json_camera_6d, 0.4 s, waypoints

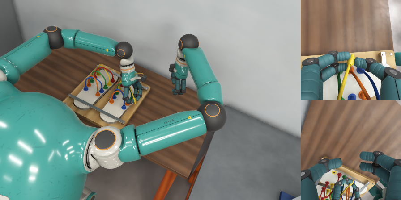R 104 -52 1138, -15 65 75, 16 76 -63, 32, tips 0 -25 129, 12 24 131, -12 24 131. L -71 6 1172, 15 87 46, -50 47 -73, 5, tips 0 14 130, 12 -9 132, -12 -7 131. Base. Camera 1752, 15 -63 -76
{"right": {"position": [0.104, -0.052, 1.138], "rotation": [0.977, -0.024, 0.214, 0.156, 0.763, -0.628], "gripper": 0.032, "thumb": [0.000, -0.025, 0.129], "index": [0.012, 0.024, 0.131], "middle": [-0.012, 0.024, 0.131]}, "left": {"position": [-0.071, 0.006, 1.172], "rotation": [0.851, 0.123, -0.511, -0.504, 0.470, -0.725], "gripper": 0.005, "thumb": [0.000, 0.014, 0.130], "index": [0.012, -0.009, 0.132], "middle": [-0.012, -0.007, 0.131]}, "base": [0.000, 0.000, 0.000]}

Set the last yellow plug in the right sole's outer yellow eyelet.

{"right": {"position": [0.102, -0.052, 1.137], "rotation": [0.977, -0.024, 0.214, 0.156, 0.763, -0.628], "gripper": 0.032, "thumb": [0.000, -0.026, 0.130], "index": [0.012, 0.024, 0.131], "middle": [-0.012, 0.024, 0.131]}, "left": {"position": [-0.073, 0.005, 1.172], "rotation": [0.851, 0.123, -0.511, -0.504, 0.470, -0.725], "gripper": 0.000, "thumb": [0.000, 0.006, 0.125], "index": [0.012, -0.002, 0.127], "middle": [-0.012, -0.002, 0.128]}, "base": [0.001, -0.001, 0.000]}
